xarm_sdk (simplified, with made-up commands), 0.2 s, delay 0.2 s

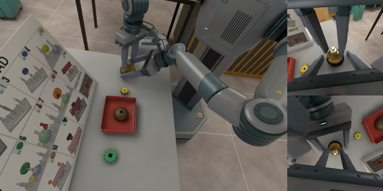R 478 -216 63, 0 -1 -100, 100 6 0, 45. L 477 -217 18, 34 -69 -64, -89 -45 0, 98. Base. Camera 856 138 553, -50 -30 -81, -69 71 16
right.set_servo_cartesian([477.8, -215.7, 62.6, -179.9, 0.4, 93.5])
right.set_gripper_position(297)
left.set_servo_cartesian([477.3, -217.3, 18.3, 179.7, -50.1, -63.0])
left.set_gripper_position(649)
base.move(0.0, 0.0, 0.0)

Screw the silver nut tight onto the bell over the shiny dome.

right.set_servo_cartesian([477.5, -216.2, 81.3, -179.8, 0.4, 93.5])
left.set_servo_cartesian([472.5, -207.8, 29.8, 179.7, -50.1, -63.0])
